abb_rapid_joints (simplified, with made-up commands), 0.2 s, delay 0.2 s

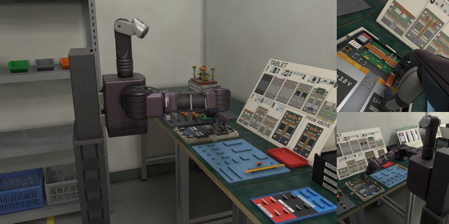R joints 88 2 -105 91 48 -70 101, 503 153 14, -1 14 -99, 100 8 0, 23, tips 13 14 91, 13 64 92, 5 37 59, -8 34 53, -18 34 48. Torso joints 545. Base. Camera -90 -1266 565, 23 93 -28, 97 -24 -2
MoveAbsJ [88.3,1.7,-104.5,91.2,48.5,-69.5,100.8], v10, fine, tool0;
g_MoveTo 23.2;
Set_thumb [13.4,14.4,90.9];
Set_index [13.4,63.7,91.6];
Set_middle [5.3,36.6,59.4];
Set_ring [-8.1,34.5,52.8];
Set_little [-18.0,33.8,47.5];
Set_torso [544.6];
Set_base [0.0,0.0,0.0];

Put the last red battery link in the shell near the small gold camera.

MoveAbsJ [89.6,3.5,-103.7,93.4,49.5,-70.3,100.2], v60, fine, tool0;
g_MoveTo 24.9;
Set_thumb [13.2,13.7,91.2];
Set_index [13.3,66.0,91.6];
Set_middle [5.4,36.6,61.9];
Set_ring [-8.1,34.5,54.7];
Set_little [-18.0,32.7,49.6];
